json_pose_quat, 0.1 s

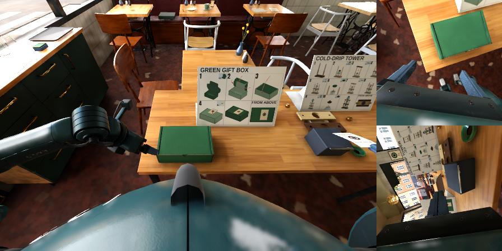R 376 -657 171, 94 0 -34, -34 -1 -94, 0. L 379 161 195, 35 -19 -92, -49 -87 -1, 108. Base. Head 0 50. Camera 106 0 618, 64 0 -77, 0 -100 0
{"right": {"position": [0.376, -0.657, 0.171], "rotation": [0.404, -0.581, 0.577, -0.409], "gripper": 0.000}, "left": {"position": [0.379, 0.161, 0.195], "rotation": [0.049, 0.946, -0.251, 0.199], "gripper": 0.108}, "base": [0.000, 0.000, 0.000], "head": [-0.001, 0.872]}

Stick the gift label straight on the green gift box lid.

{"right": {"position": [0.376, -0.658, 0.173], "rotation": [0.405, -0.580, 0.576, -0.409]}, "left": {"position": [0.379, 0.160, 0.195]}}
